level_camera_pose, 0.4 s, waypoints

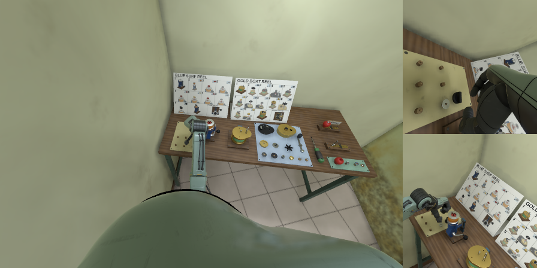R -40 789 614, 27 93 26, -60 -5 80, 16, tips 22 32 128, 23 81 131, 8 52 89, -13 48 79. Camera 884, 0 80 60, 100 0 0
R490697403527593526440495580016t500500500i500500500m500500500r500500500

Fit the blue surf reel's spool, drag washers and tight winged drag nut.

R489717404528591530432497573016i500501500
